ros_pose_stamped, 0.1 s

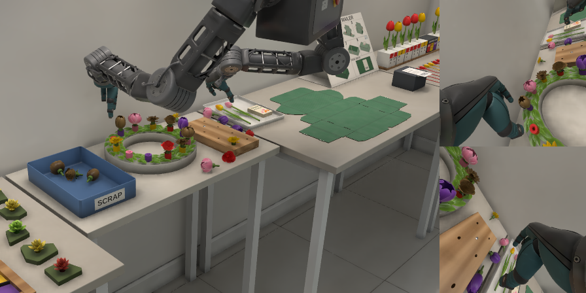R 314 -213 146, -15 -48 -87, 95 -30 1, 47, tips 15 4 125, 15 89 125, 6 44 75, -10 41 66. L 561 102 146, 0 0 -100, -47 88 0, 35, tips 14 -12 124, 15 -81 126, 6 -44 74, -10 -40 66. Base. Camera -508 1560 866, 38 -82 -43, -90 -44 4
right_pose: {position: {x: 0.3137, y: -0.2129, z: 0.1462}, orientation: {x: 0.779, y: 0.571, z: -0.207, w: 0.155}}
right_gripper: {position: 0.0474}
right_thumb: {thumb_x: 0.0152, thumb_y: 0.0040, thumb_z: 0.1246}
right_index: {index_x: 0.0155, index_y: 0.0888, index_z: 0.1254}
right_middle: {middle_x: 0.0059, middle_y: 0.0439, middle_z: 0.0746}
right_ring: {ring_x: -0.0099, ring_y: 0.0406, ring_z: 0.0658}
left_pose: {position: {x: 0.5605, y: 0.1017, z: 0.1463}, orientation: {x: 0.242, y: -0.970, z: 0.000, w: 0.002}}
left_gripper: {position: 0.0353}
left_thumb: {thumb_x: 0.0144, thumb_y: -0.0121, thumb_z: 0.1244}
left_index: {index_x: 0.0148, index_y: -0.0811, index_z: 0.1258}
left_middle: {middle_x: 0.0065, middle_y: -0.0436, middle_z: 0.0740}
left_ring: {ring_x: -0.0099, ring_y: -0.0402, ring_z: 0.0656}
base: {forward: 0.0000, left: 0.0000, turn_left: 0.000}

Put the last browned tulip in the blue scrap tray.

right_pose: {position: {x: 0.3137, y: -0.2131, z: 0.1460}, orientation: {x: 0.779, y: 0.571, z: -0.207, w: 0.155}}
right_thumb: {thumb_x: 0.0152, thumb_y: 0.0041, thumb_z: 0.1246}
right_index: {index_x: 0.0155, index_y: 0.0890, index_z: 0.1254}
right_middle: {middle_x: 0.0060, middle_y: 0.0439, middle_z: 0.0747}
left_pose: {position: {x: 0.5625, y: 0.0617, z: 0.1353}, orientation: {x: 0.255, y: -0.967, z: 0.000, w: 0.002}}
left_gripper: {position: 0.0352}
left_thumb: {thumb_x: 0.0145, thumb_y: -0.0122, thumb_z: 0.1244}
left_index: {index_x: 0.0149, index_y: -0.0815, index_z: 0.1257}
left_middle: {middle_x: 0.0065, middle_y: -0.0437, middle_z: 0.0741}
left_ring: {ring_x: -0.0099, ring_y: -0.0402, ring_z: 0.0652}
